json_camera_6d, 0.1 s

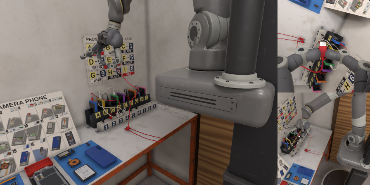R -160 -128 829, -27 90 35, -87 -38 31, 8, tips 0 -18 159, 30 120 161, 0 13 161, -30 126 155. Base. Camera 1267, -4 -96 -27
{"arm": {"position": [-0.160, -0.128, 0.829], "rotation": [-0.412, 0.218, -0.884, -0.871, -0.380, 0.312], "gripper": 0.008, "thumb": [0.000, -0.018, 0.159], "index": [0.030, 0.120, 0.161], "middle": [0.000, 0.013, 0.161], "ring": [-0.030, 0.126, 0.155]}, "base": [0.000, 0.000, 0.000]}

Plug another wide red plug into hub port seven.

{"arm": {"position": [-0.156, -0.147, 0.822], "rotation": [-0.276, 0.265, -0.924, -0.926, -0.330, 0.182], "gripper": 0.000, "thumb": [0.000, -0.004, 0.150], "index": [0.030, 0.125, 0.156], "middle": [0.000, -0.009, 0.146], "ring": [-0.030, 0.126, 0.155]}, "base": [0.000, 0.000, 0.000]}
